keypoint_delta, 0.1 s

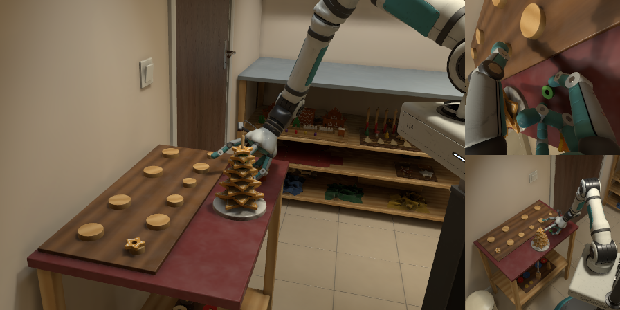R 44 542 1168, -55 76 -36, 83 53 -16, 80, tips 0 -93 146, 29 -9 147, -12 -17 93, -18 24 146, -86 -28 147. Base. Camera 566, 1 38 92, 100 -4 0

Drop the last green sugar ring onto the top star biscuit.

R500500500504502499496497501i493502501m500500500r505494501l500500500 B500500500
